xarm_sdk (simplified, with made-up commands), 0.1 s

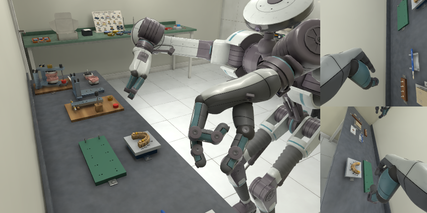R 745 -93 171, 36 -15 -92, 53 84 7, 23, tips 24 28 133, 25 89 135, 9 54 93. L 806 423 263, 54 46 -70, -71 70 -8, 10, tips 21 -36 153, 23 -80 155, 9 -55 93. Base. Camera 1046 670 527, -43 -79 -44, -88 48 0
right.set_servo_cartesian([744.6, -93.2, 170.7, 175.6, 22.3, 146.1])
right.set_gripper_position(165)
right.move_thumb(23.8, 27.8, 133.0)
right.move_index(24.9, 88.7, 135.1)
right.move_middle(8.9, 53.9, 93.0)
left.set_servo_cartesian([806.4, 422.5, 263.2, -173.1, 44.9, -129.7])
left.set_gripper_position(73)
left.move_thumb(21.5, -36.4, 153.5)
left.move_index(23.3, -79.6, 154.6)
left.move_middle(8.7, -54.6, 92.8)
base.move(0.0, 0.0, 0.0)

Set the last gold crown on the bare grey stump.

right.set_servo_cartesian([742.0, -103.0, 175.2, 175.2, 25.0, 144.5])
right.set_gripper_position(164)
right.move_thumb(23.8, 27.6, 133.0)
right.move_index(24.9, 88.9, 135.0)
right.move_middle(8.9, 53.9, 93.1)
left.set_servo_cartesian([806.6, 422.3, 263.3, -173.2, 45.0, -129.7])
left.set_gripper_position(72)
left.move_thumb(21.6, -36.5, 153.5)
left.move_index(23.2, -79.4, 154.6)
left.move_middle(8.7, -54.5, 92.8)
base.move(0.2, 0.1, 0.0)
